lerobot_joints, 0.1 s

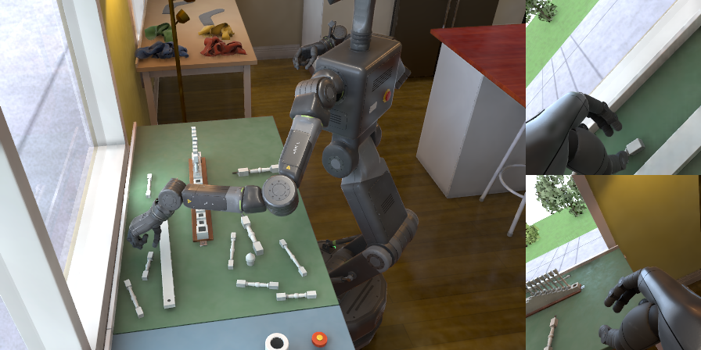R joints 0 52 17 105 111 -76 14, 371 -292 1078, -22 84 -50, 97 25 0, 24, tips 15 27 124, 24 66 125, 6 66 125, -10 40 66, -22 39 59. L joints -26 54 34 81 48 -52 12, 293 703 865, -4 4 -100, -81 -58 1, 27, tips 15 -26 124, 24 -68 126, 6 -68 125, -10 -40 67, -21 -39 60. Torso joints 376. Base. Camera -608 1332 1893, 48 -65 -59, -81 -59 0
{"right_j1.pos": 0.3, "right_j2.pos": 51.6, "right_j3.pos": 16.5, "right_j4.pos": 104.9, "right_j5.pos": 110.6, "right_j6.pos": -75.5, "right_j7.pos": 13.6, "right_grip.pos": 25, "right_thumb_x.pos": 14.8, "right_thumb_y.pos": 27.1, "right_thumb_z.pos": 124.2, "right_index_x.pos": 23.7, "right_index_y.pos": 66.4, "right_index_z.pos": 125.2, "right_middle_x.pos": 6.3, "right_middle_y.pos": 66.3, "right_middle_z.pos": 125.1, "right_ring_x.pos": -9.7, "right_ring_y.pos": 40.0, "right_ring_z.pos": 66.0, "right_little_x.pos": -21.6, "right_little_y.pos": 39.1, "right_little_z.pos": 59.2, "left_j1.pos": -25.7, "left_j2.pos": 54.0, "left_j3.pos": 33.7, "left_j4.pos": 81.1, "left_j5.pos": 47.6, "left_j6.pos": -52.1, "left_j7.pos": 11.7, "left_grip.pos": 28, "left_thumb_x.pos": 14.9, "left_thumb_y.pos": -25.9, "left_thumb_z.pos": 124.2, "left_index_x.pos": 23.7, "left_index_y.pos": -68.1, "left_index_z.pos": 125.6, "left_middle_x.pos": 6.4, "left_middle_y.pos": -68.2, "left_middle_z.pos": 125.1, "left_ring_x.pos": -9.9, "left_ring_y.pos": -40.0, "left_ring_z.pos": 66.5, "left_little_x.pos": -21.5, "left_little_y.pos": -39.2, "left_little_z.pos": 60.0, "t1.pos": 375.9, "forward.pos": 0.0, "left.pos": 0.0, "turn_left.pos": 0.0}

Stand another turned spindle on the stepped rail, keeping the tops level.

{"right_j1.pos": 0.3, "right_j2.pos": 51.6, "right_j3.pos": 16.5, "right_j4.pos": 104.9, "right_j5.pos": 110.7, "right_j6.pos": -75.5, "right_j7.pos": 13.6, "right_grip.pos": 25, "right_thumb_x.pos": 15.5, "right_thumb_y.pos": 26.5, "right_thumb_z.pos": 124.3, "right_index_x.pos": 23.7, "right_index_y.pos": 66.5, "right_index_z.pos": 125.2, "right_middle_x.pos": 6.3, "right_middle_y.pos": 66.6, "right_middle_z.pos": 125.2, "right_ring_x.pos": -9.8, "right_ring_y.pos": 40.0, "right_ring_z.pos": 66.2, "right_little_x.pos": -21.3, "right_little_y.pos": 39.1, "right_little_z.pos": 58.5, "left_j1.pos": -25.2, "left_j2.pos": 53.3, "left_j3.pos": 32.8, "left_j4.pos": 81.0, "left_j5.pos": 46.2, "left_j6.pos": -51.2, "left_j7.pos": 12.4, "left_grip.pos": 29, "left_thumb_x.pos": 15.0, "left_thumb_y.pos": -25.7, "left_thumb_z.pos": 124.3, "left_index_x.pos": 23.7, "left_index_y.pos": -68.3, "left_index_z.pos": 125.6, "left_middle_x.pos": 6.4, "left_middle_y.pos": -68.4, "left_middle_z.pos": 125.2, "left_ring_x.pos": -10.0, "left_ring_y.pos": -40.3, "left_ring_z.pos": 66.8, "left_little_x.pos": -21.3, "left_little_y.pos": -39.3, "left_little_z.pos": 60.0, "t1.pos": 375.9, "forward.pos": 0.0, "left.pos": 0.0, "turn_left.pos": 0.0}
